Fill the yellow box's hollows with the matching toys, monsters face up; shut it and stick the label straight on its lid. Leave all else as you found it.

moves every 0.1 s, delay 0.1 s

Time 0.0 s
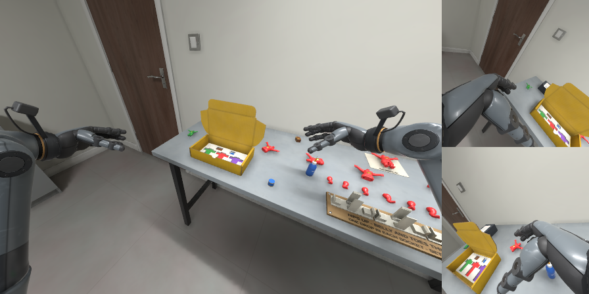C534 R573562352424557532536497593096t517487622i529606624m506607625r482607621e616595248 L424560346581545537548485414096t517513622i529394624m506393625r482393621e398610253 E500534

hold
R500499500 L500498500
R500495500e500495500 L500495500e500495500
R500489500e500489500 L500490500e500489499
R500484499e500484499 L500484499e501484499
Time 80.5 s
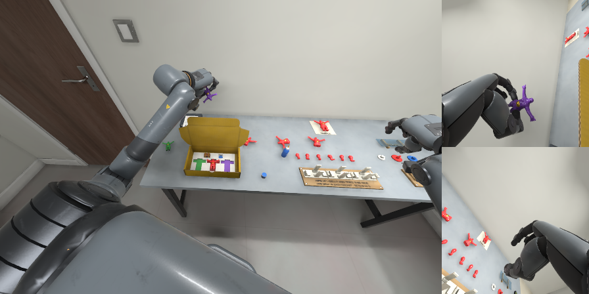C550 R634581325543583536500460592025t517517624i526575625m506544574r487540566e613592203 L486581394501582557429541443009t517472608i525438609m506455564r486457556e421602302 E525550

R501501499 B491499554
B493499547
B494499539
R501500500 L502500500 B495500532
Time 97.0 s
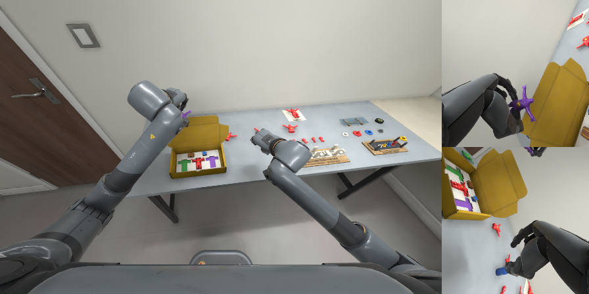C550 R546619352524587544443475578018t517522624i526570625m506543574r487540567e601608245 L463587365477591533469526408009t517472608i525438609m506456567r487459560e413604277 E500550

R554488527496521505500 L553525492492496499500r500499498
R553487529496521504500 L551531492492496498500t501496498m500499498r500499498
R552487530496520504500 L548536492492497498500m500499498
R551487530496519504500 L544539492493497498500
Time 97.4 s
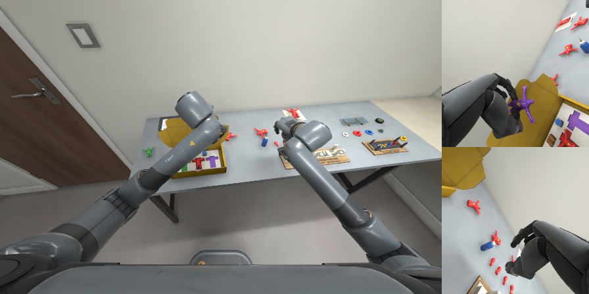C550 R570613363529591531472477593018t517522624i526570625m506543574r487540567e601607250 L485599361477595521475515404009t516472608i525438609m506456565r486457558e427606284 E500550

R545489526497517503500 L541541493493497498500
R535491520498514502500 L541543493493497498500e520501502
R521495512499509501500 L541544493493497498500e513494510
R509497505 L540544493492497498500e509487517
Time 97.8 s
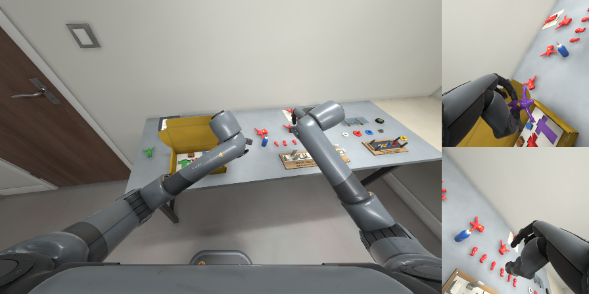C550 R587609373530593520495481598018t517522624i526570625m506543574r487540567e600604260 L504618357478597509481505402009t516472608i525438609m506455563r486457557e439608284 E500550

L540543494492497498500e509482521
L539543494493496498500e518486515
L537544494493496497500e527495504
L535544494493497497500
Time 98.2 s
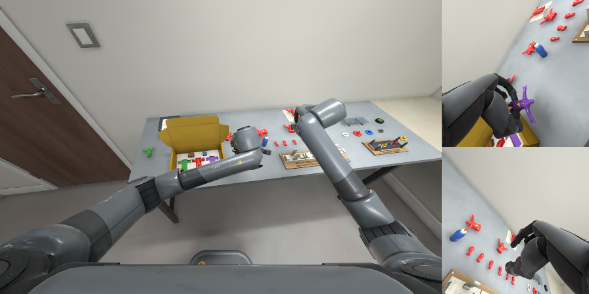C550 R589608373530593519497481598018t517522624i526570625m506543574r487540567e600603262 L521637354479598497486494401009t516472608i525438609m506455563r486457557e445602291 E500550

L526539495495498498500
R499500500 L514531497
L505525499
L502521500
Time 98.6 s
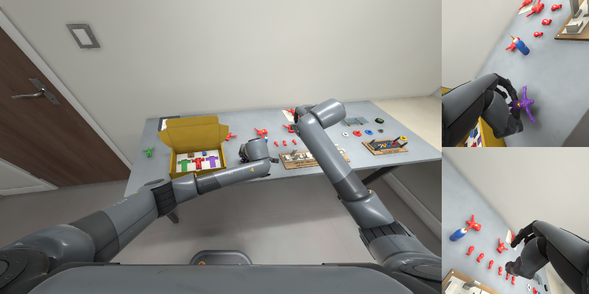C550 R589609373530593519496481598018t517522624i526570625m506543574r487540567e600603262 L530653352481598491489488401009t516472608i525438609m506455563r486457557e456602289 E500550

L501518500t502498498i500503499m500500501
L501513500t502499499m500500502r500501501
L501508500m500501503r500501502
Lm500501503r500501503
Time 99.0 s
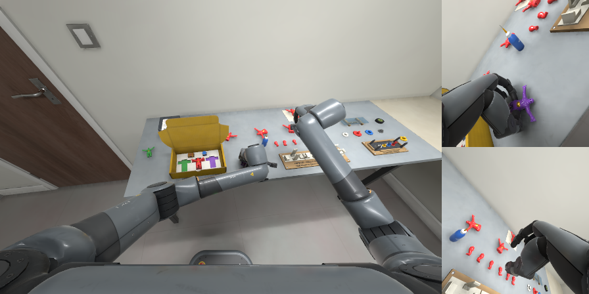C550 R589609373530593519496481598018t517522624i526570625m506543574r487540567e600603262 L531660353481598491489489401009t517472608i525438609m506455565r487458558e458603288 E500550

Lm500501503
hold
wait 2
Rt500499500i500502500
Rt500492501i501511502
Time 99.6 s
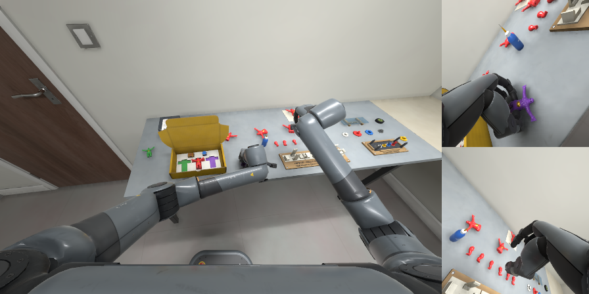C550 R589609373530593519496481598019t517522624i526571625m506543574r487540567e600603262 L531660353482598491489489401009t518472608i525438609m506456568r487458560e458604288 E500550

Rt500480501i502523501
Rt500472499i502528499
Rt500473497i502523497
Ri501513497
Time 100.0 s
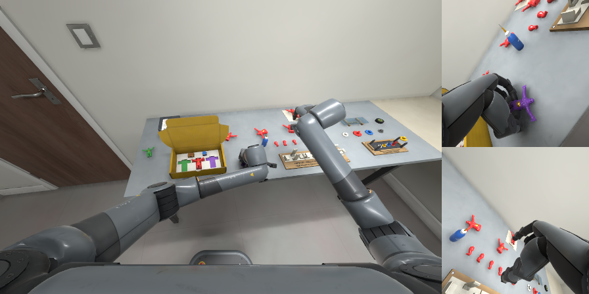C550 R589609373530593519496481598054t517499624i528597626m506543574r487540567e600603262 L531660353482598491489489401009t518472608i525438609m506456568r487458560e458604288 E500550

hold
hold
hold
Rt500505502i499494501 Lt500499500i500501500
Rt500511502i499489501 Lt501500500i500501500
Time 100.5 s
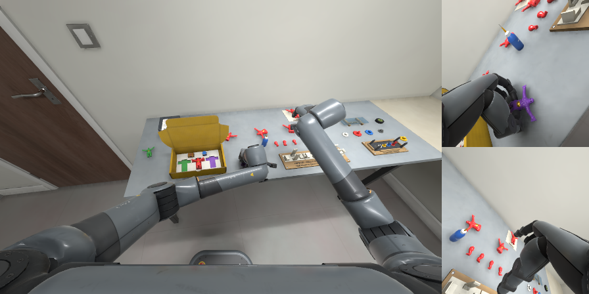C550 R589609373530593519496481598070t516487622i529604624m506543574r487540567e600603262 L531660353482598491489489401009t518472608i525438609m506456568r487458560e458604288 E500550

Ri499489500 Lt500501500i500499500
Rt500511501i499492499 Lt500502500i500498500
Rt500510496i499493493 Lt500503500i500498499
Rt500510492i499489486 Lt500503500i500497500
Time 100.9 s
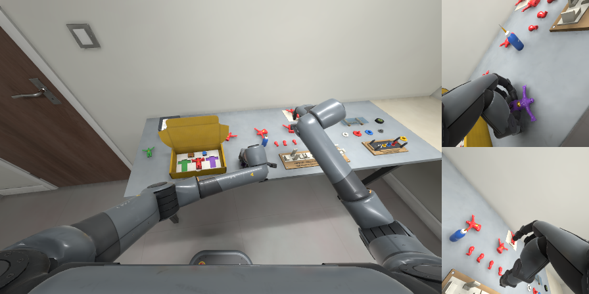C550 R589609373530593519496481598050t517500624i528590625m506543574r487540567e600603262 L531660353482598491489489401011t517474608i525436609m506456568r487458560e458604288 E500550

Rt500510486i499489485 Lt500508500i501491500m500500503r500501502
Rt500510487i499490490 Lt500506499m500500504r500501504
Rt501509491i500496496 Lt500504500i501492500m500500505r500501505
Rt501504496i500497499
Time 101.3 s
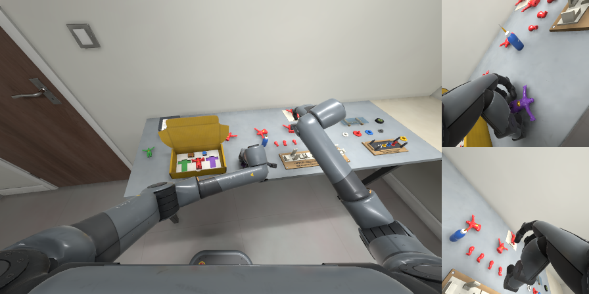C550 R589609373530593519496481598028t517515610i527576609m506543574r487540567e600603262 L531660353482598491489489401022t517481608i526428609m506457571r487459563e458604288 E500550

Rt500503499 Li500497500m500500502r500500503
Ri500498500 Li500498500m500500501
Ri500499500 Lm500500501
Rt500501500i500498500
Ri500501500 Li500499501
Ri500501500
Ri500501500 L500496500
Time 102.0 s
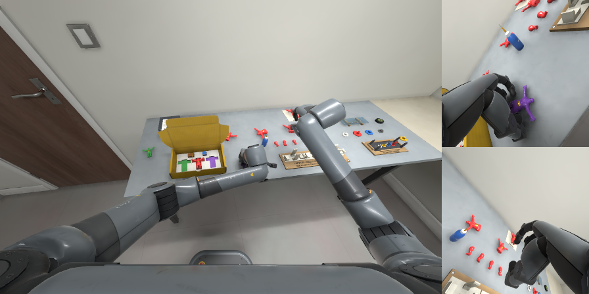C550 R589609373530593519496481598022t517519608i526573609m506543574r487540567e600603262 L531660353482598491489489401024t517482608i527425609m506457575r487459567e458604288 E500550

L500489500i500500501
L499477500i500501500
L498464500i500502500e493494509
L492454501500502500500
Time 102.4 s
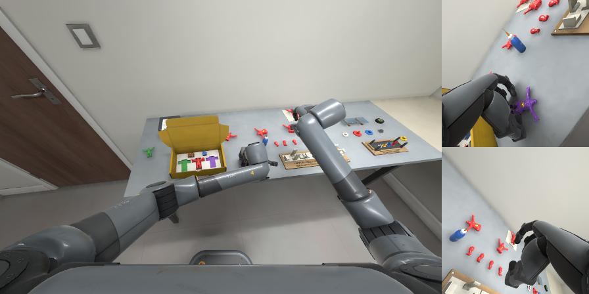C550 R589609373530593519496481598023t517519608i526574609m506543574r487540567e600604261 L531653352482598491489489401024t517482608i527425609m506457575r487459567e456602289 E500550

L482447503500505500500
L474444504501506500500e467482519
L471443505501507500500e460471526
R494503498499502502500 L470443505501507500500e465473520
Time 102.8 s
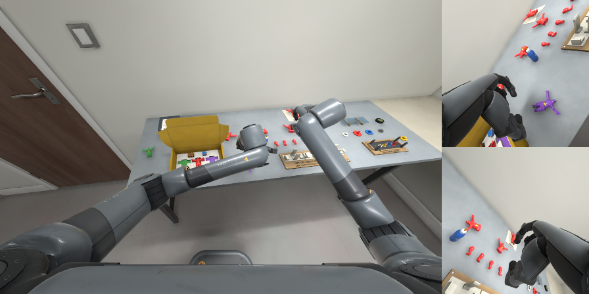C550 R589608373530593519496481598023t517519608i526574609m506543574r487540567e600603262 L524633353482598493483490402023t517482608i526427609m506457575r487459567e447599294 E500550

R484507494499505504500 L470443504500507500500e472481511
R473512489499509506500 L470444504500507500500e476484507
R462518485498513508500 L467444505501507500500e476484506
R455520484498515510500 L462449506501507500500e473485503
